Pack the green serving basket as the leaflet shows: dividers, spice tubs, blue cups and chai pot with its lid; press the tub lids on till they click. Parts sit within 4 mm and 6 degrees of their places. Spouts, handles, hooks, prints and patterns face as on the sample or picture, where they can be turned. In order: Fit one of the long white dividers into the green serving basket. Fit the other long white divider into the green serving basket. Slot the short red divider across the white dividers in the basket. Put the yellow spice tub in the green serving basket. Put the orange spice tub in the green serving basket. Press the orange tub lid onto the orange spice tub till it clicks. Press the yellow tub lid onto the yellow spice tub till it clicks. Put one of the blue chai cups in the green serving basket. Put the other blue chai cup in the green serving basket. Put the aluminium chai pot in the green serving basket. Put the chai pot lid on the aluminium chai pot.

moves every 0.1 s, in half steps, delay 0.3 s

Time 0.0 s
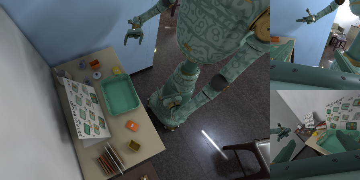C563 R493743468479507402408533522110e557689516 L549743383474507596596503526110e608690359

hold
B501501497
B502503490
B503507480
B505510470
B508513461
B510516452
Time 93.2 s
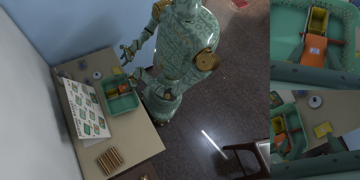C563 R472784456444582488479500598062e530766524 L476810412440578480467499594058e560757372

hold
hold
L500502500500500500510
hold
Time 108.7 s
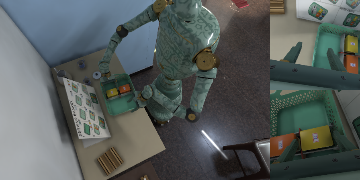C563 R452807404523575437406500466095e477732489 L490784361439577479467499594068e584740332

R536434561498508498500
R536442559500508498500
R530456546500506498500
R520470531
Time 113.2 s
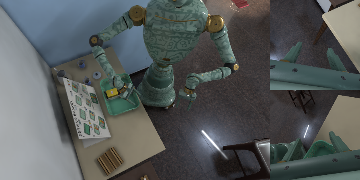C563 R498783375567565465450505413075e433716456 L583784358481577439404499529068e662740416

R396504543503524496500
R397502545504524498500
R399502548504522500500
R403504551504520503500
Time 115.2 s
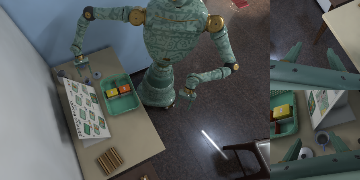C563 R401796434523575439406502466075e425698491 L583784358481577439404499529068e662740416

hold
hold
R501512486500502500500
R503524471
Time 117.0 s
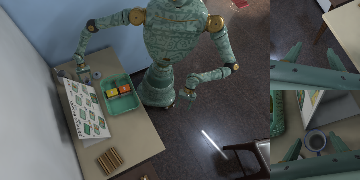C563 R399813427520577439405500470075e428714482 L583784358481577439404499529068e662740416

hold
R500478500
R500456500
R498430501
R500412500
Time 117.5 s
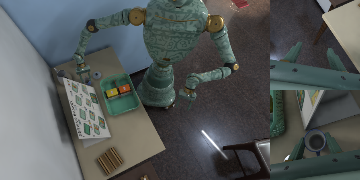C563 R399813427520577439405500470054e427712483 L583784358481577439404499529068e662740416

R502398499
R504396498499502498500
R510402490499506498500
R519416481499510498500
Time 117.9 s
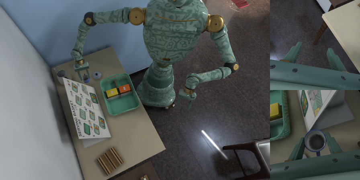C563 R399799427519577439405500470054e425701489 L583784358481577439404499529068e662740416

R531446465500520500500
R543476454500528500500
R550498450500532500500
R551508452500534500500
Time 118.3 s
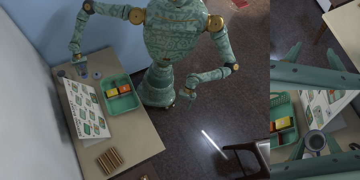C563 R401779425517577438403500474054e427686498 L583784358481577439404499529068e662740416

R548512458500532500500
R546512463498530501500
R547512465498530501500
R551514468500532500500
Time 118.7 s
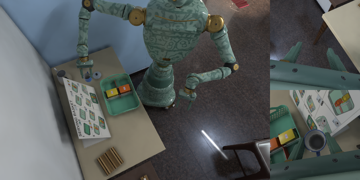C563 R411777414502577436400500497054e427682496 L583784358481577439404499529068e662740416

R556516474500536500500
R559516479500536500500
R558516489500534500500
R554516498500534500500e507640558
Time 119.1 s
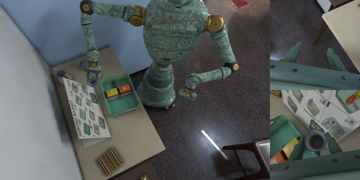C563 R423781406485577438403500523054e426682483 L583784358481577439404499529068e662740416

R551514506500536500500
R556514510500536500500
R561516519500536500500
R564516525499536503500
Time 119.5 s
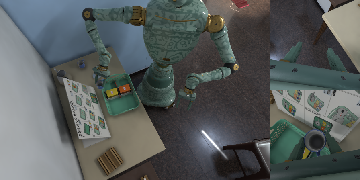C563 R434784404471577443411500545054e425700490 L583784358481577439404499529068e662740416

R562516534499536503500
R561516542500536500500
R563516548500536500500
R563518552501538502500
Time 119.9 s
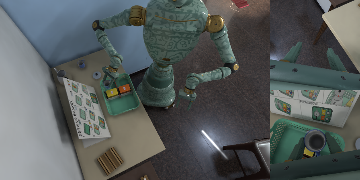C563 R447787408457577453426500568054e435730495 L583784358481577439404499529068e662740416

R560518556501536502500
R557520553501532502500
R545520544501526502500
R531518531501518502500
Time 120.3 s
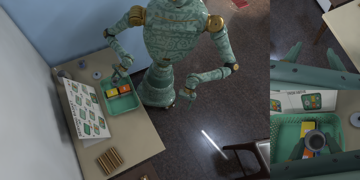C563 R460791418446577466448501585054e453751498 L583784358481577439404499529068e662740416

R514512517502510499500
hold
R500500500500500500500
R500498500
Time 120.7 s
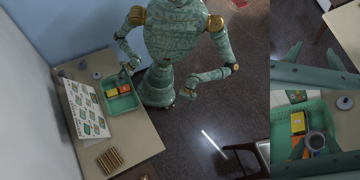C563 R470795427440577478465500594054e469761503 L583784358481577439404499529068e662740416

hold
hold
hold
hold
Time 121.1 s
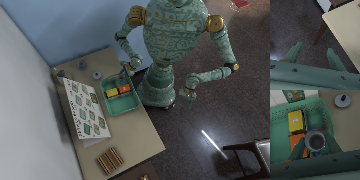C563 R471796428440577479467500594054e470761503 L583784358481577439404499529068e662740416

R500500500
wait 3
R496524500498500501500
R493550499
R494564501
R498562501
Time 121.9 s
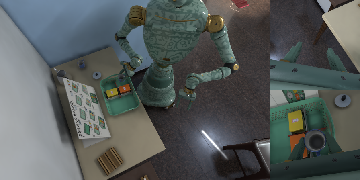C563 R470798428440577479467500594054e469761503 L583784358481577439404499529068e662740416

R501550502
R501534502
R500516500
hold
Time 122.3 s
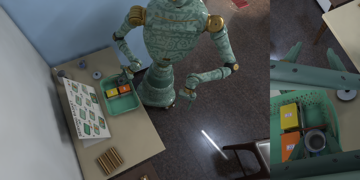C563 R469810427439577478467500594054e466760502 L583784358481577439404499529068e662740416

hold
R501502502
R501498502500500500500
R501500502
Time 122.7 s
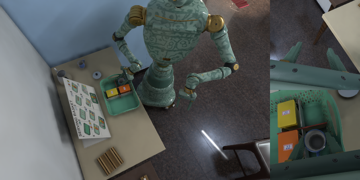C563 R469812427439576478466501594054e466759501 L583784358481577439404499529068e662740416

R501504502
R501506502502500499500
hold
hold
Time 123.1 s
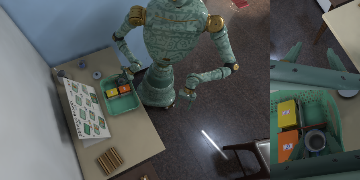C563 R469812427439576478466501594054e466759501 L583784358481577439404499529068e662740416

R501500502
R501498502
R500500500
R500504500
R501504502
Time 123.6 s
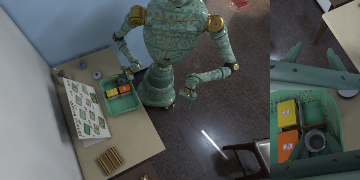C563 R470812427440577478466500594054e466760501 L583784358481577439404499529068e662740416

R501504502502502499500
hold
hold
R501504502500500500511
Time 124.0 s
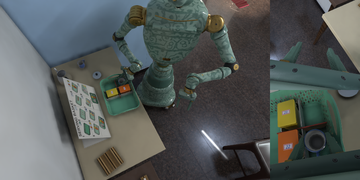C563 R470812427439576478467500594054e466760501 L583784358481577439404499529068e662740416

hold
hold
hold
R503496501
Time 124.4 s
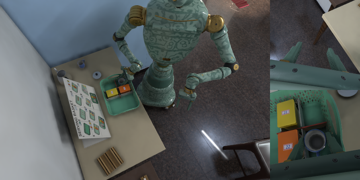C563 R470813428439576479467500595065e467760501 L583784358481577439404499529068e662740416

R514482504
R523464508
R522450511500502500500
R514444513500506500500
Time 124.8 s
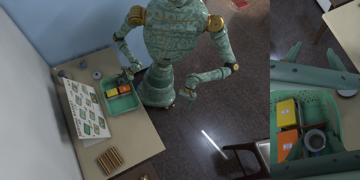C563 R471811428439577479467500594065e468760502 L583784358481577439404499529068e662740416

R485448518500516500500
R454460525502524499500
R434474529502532499500
R423484531499536498510
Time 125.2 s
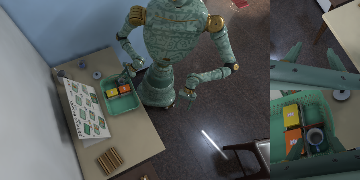C563 R472800431439577482473500596065e474762505 L583784358481577439404499529068e662740416

R420490532499538498500
R420492532502538499500e507502501
R421492531502538499500
R419492531499538498500
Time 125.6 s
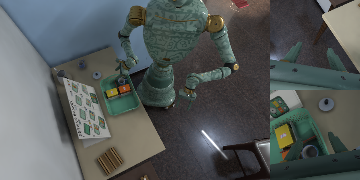C563 R457796437438578498498501600075e477762509 L583784358481577439404499529068e662740416

R421494531499538498500
R421494531500538500500
R423496531500538500500
R423496531499536498500
